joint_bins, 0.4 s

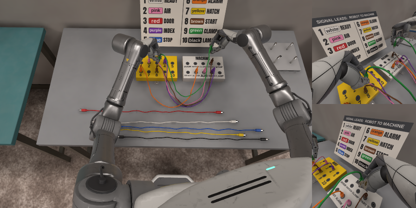R joints 46 28 -26 73 62 -63 17, 779 -149 168, -17 44 -88, 95 31 -2, 0, tips 17 39 135, 18 62 136, 7 49 67, -11 47 60. L joints 36 16 -13 87 45 -76 18, 725 114 166, -17 -43 -89, -95 31 3, 1, tips 17 -38 134, 17 -62 136, 7 -49 68, -11 -47 60. Torso joints 891. Base. Camera 107 113 1040, 40 1 -92, 2 -100 0

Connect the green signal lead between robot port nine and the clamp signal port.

135 111 135 72 160 147 78 0 128 128 128 128 128 128 128 128 128 128 128 128 129 119 132 89 150 157 99 0 128 128 128 128 128 128 128 128 128 128 128 128 128 128 128 128
